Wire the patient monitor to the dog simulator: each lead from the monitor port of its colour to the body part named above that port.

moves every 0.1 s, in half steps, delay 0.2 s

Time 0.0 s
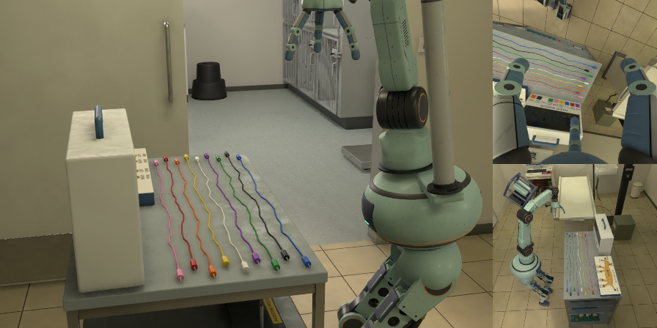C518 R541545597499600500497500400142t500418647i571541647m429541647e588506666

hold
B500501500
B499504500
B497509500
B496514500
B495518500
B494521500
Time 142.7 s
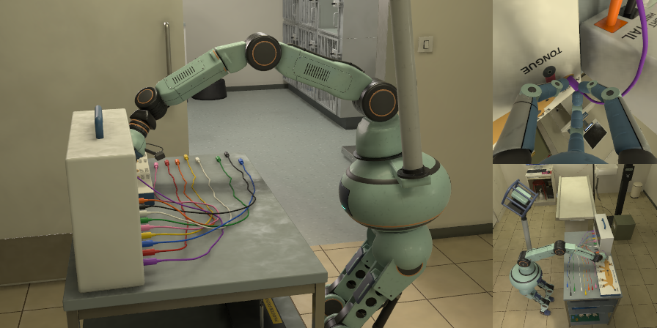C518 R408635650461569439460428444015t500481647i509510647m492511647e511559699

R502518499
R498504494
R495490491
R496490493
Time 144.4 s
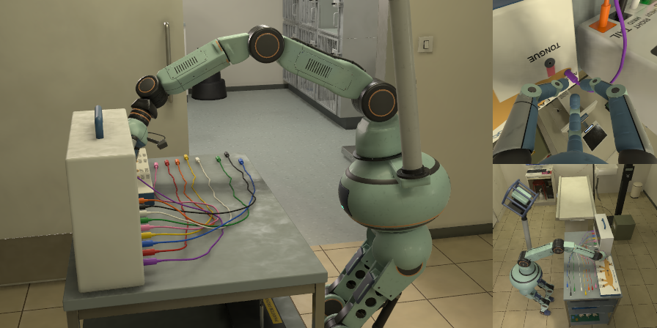C518 R413626655465575444461434436025t500481647i518510646m482510646e517548701

R576480557535486493500m501499500
R575486555535486493500
R572492554537486492500
R572496554537486492500
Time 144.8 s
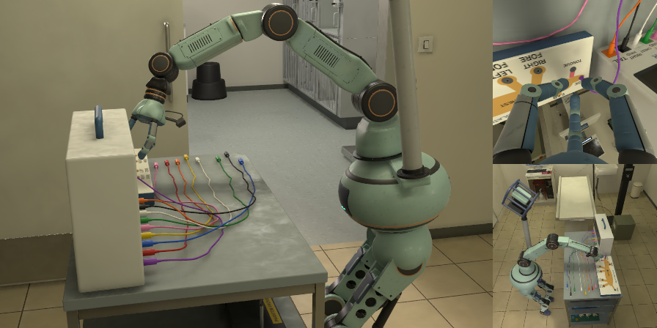C518 R430620670474590464466457416024t500480647i517510647m483510647e527534702

R572498552537484492500
R572500552535484493500
R572500552535486493500
R572500552537486492500
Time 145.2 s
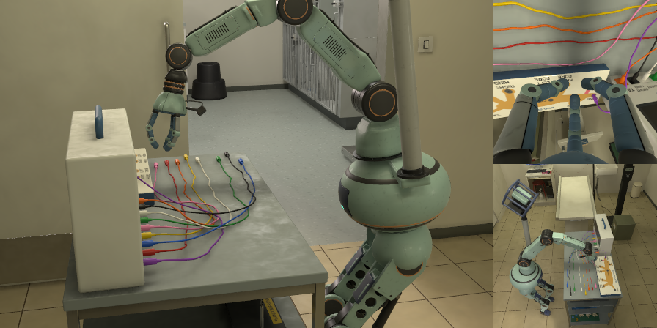C518 R444619680481597484474479406023t500480647i517510647m483510647e537525702

R572500552537486492500
R572502552537486492500
R572502552537486492500
R569502551535486493500
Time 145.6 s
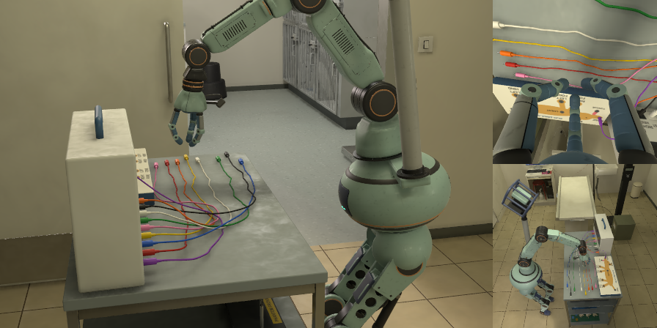C518 R460619692486599508483506402023t500480647i517510647m483510647e546518702

R572506552535486493500
R572514554537486492500
R572524552537486492500
R572532552535486493500
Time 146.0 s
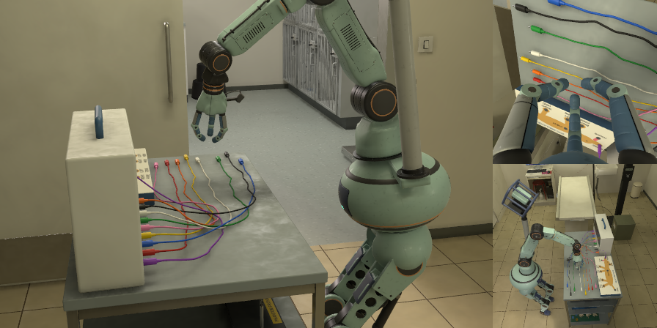C518 R476620704489594532494532405023t500480647i517510647m483510647e553514702

R571542550535488493500
R567552550535488493500
R552560542532488494500
R534564533528490495500
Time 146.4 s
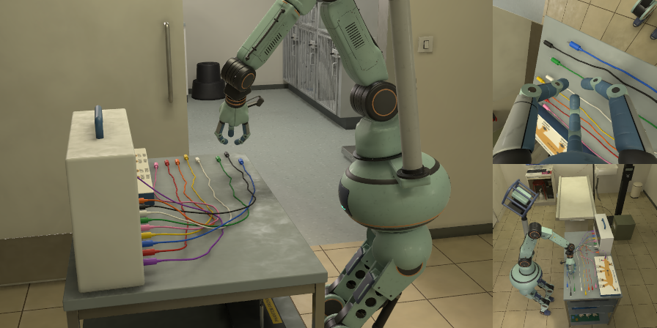C518 R491628716489583555505556417023t500480647i517510647m483510647e554514701

R518558523518494496500
R506546513510496497500
R502526506
hold
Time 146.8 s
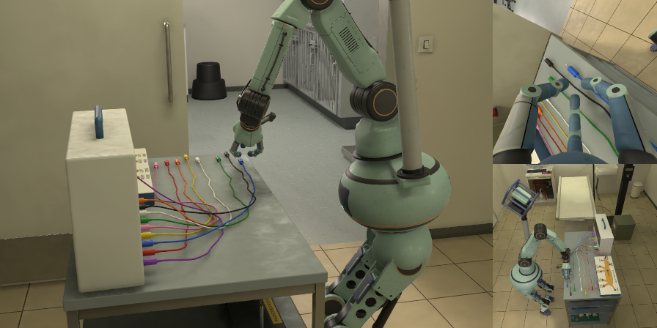C518 R498640723488573568513569429023t500480647i517510647m483510647e544520696

hold
hold
hold
R494508515
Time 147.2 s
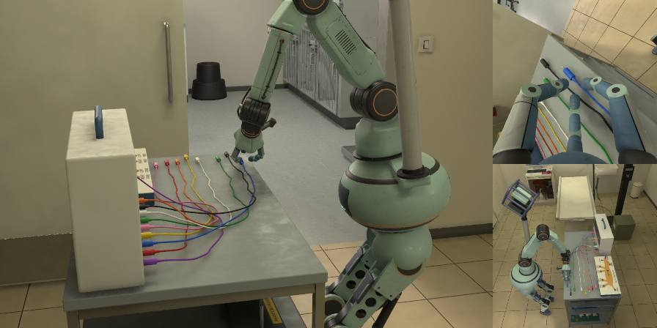C518 R498643724487572568513569429023t500480647i517510647m483510647e543521696

R490516528500502500500
R490522533500504500500
R490524528
R494524521
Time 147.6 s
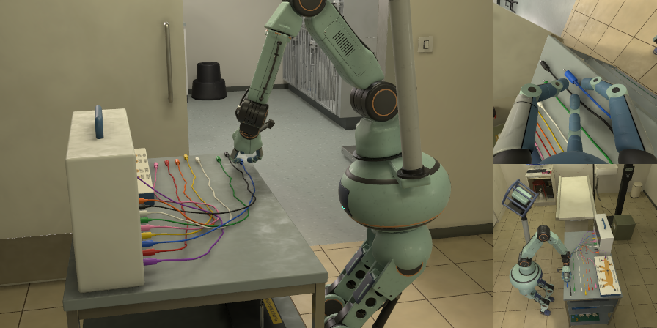C518 R496646728489572568512569429023t500480647i517510647m483510647e540523698

R497520511
R499512504
Rm499503501
Ri501504501m499505501
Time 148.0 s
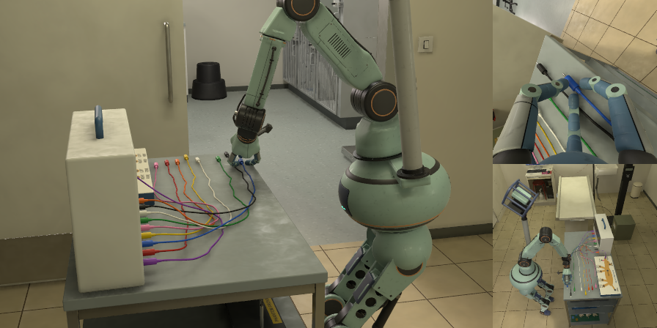C518 R495649731489572569512570429020t500480647i516506646m484506646e537525699

Ri501505502
Ri489497500m511497500
Ri483494495m517494495
Ri485495495m516495495
Ri491499497m510499496
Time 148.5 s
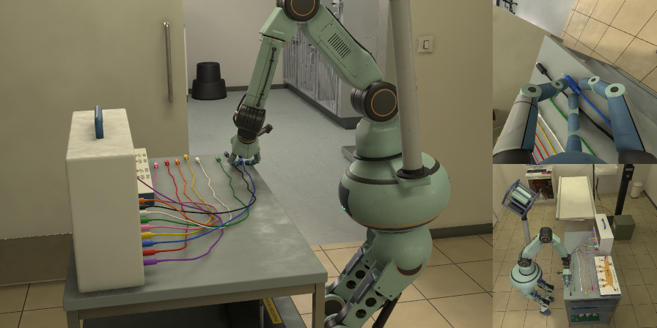C518 R495649731488572568512569429015t500480647i512505646m487505646e536525699

Ri492501497
hold
hold
hold
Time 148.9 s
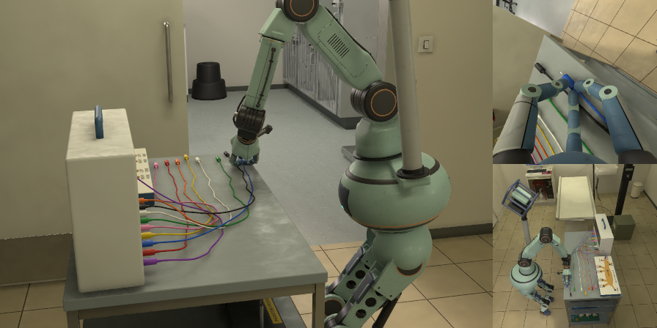C518 R495650731489572569512569429009t500481647i509503645m491502645e536525699

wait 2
R501484497498500501500
R501466496492502501500
R501456496483504499500
R501456496477504499500
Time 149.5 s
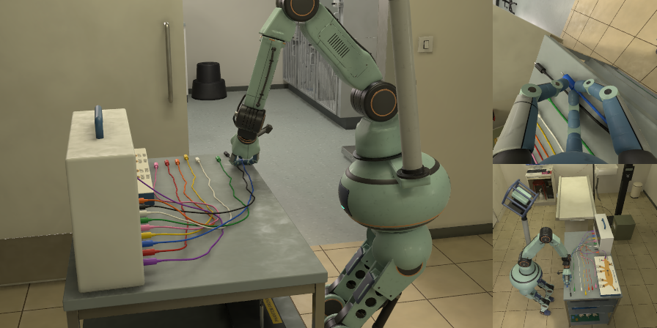C518 R495647731488573568512569428010t500481647i509503646m491503645e540522700

R499472498485504501500
hold
R499500498500500500500
hold
